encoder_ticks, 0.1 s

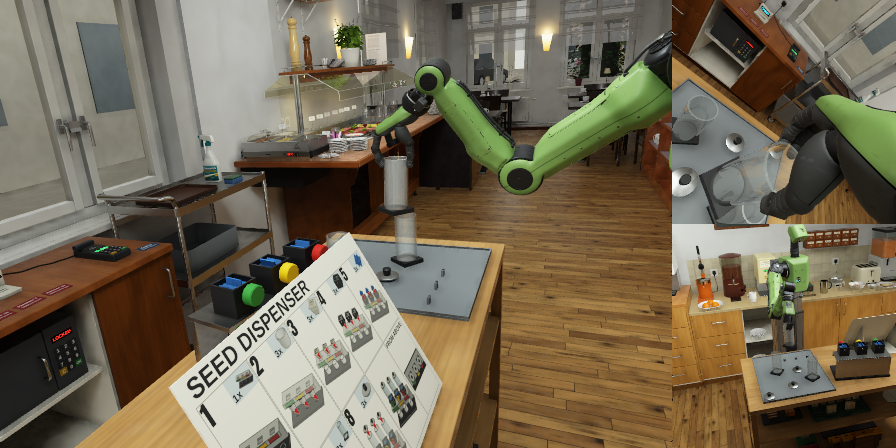R joints 45 21 100 -109 5, 599 -340 300, -4 -20 -98, 95 -32 2, 51, tips 15 8 125, 23 75 126, 6 73 125, -10 42 56. Torso joints 822. Base. Camera 504 806 519, 20 -93 -30, -98 -19 -8
2555,2283,3185,808,2103,51,15,8,125,23,75,126,6,73,125,-10,42,56,822,0,0,2048

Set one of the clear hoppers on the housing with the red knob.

2663,2261,3000,886,2042,36,17,39,120,22,59,122,5,59,121,-10,41,56,822,0,0,2048
